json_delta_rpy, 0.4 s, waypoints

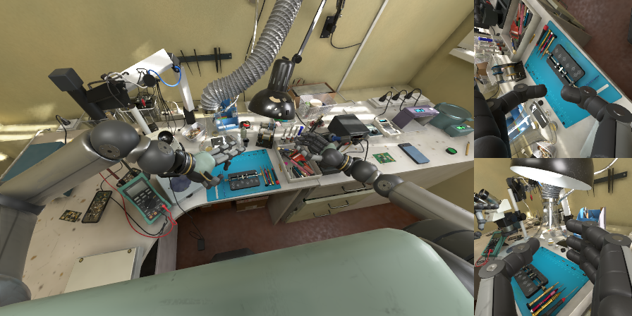R 485 -322 966, 62 78 10, 78 -61 -14, 34, tips 0 -27 144, 23 25 146, 0 25 146, -23 25 146. L 409 -22 961, 18 -64 -75, -50 60 -63, 16, tips 0 19 129, 23 -101 130, 0 -15 131, -23 -101 130. Camera 126 -14 1417, 59 -10 -80, -17 -99 0

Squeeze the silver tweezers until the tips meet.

{"right": {"position": {"x": -33.3, "y": 65.2, "z": -28.0}, "rotation": {"roll": 16.6, "pitch": -3.0, "yaw": -11.2}, "grip": 0.29, "thumb": {"thumb_x": 0.0, "thumb_y": -1.3, "thumb_z": 0.3}, "index": {"index_x": 0.0, "index_y": 0.9, "index_z": 0.1}, "middle": {"middle_x": 0.0, "middle_y": 0.9, "middle_z": 0.1}, "ring": {"ring_x": 0.0, "ring_y": 0.9, "ring_z": 0.1}}, "left": {"position": {"x": -3.3, "y": 24.4, "z": -113.9}, "rotation": {"roll": 19.5, "pitch": -18.8, "yaw": -11.4}, "grip": 0.10, "thumb": {"thumb_x": 0.0, "thumb_y": -2.0, "thumb_z": -1.2}, "index": {"index_x": 0.0, "index_y": -2.4, "index_z": -1.6}, "middle": {"middle_x": 0.0, "middle_y": -0.1, "middle_z": -0.3}, "ring": {"ring_x": 0.0, "ring_y": -2.4, "ring_z": -1.6}}}
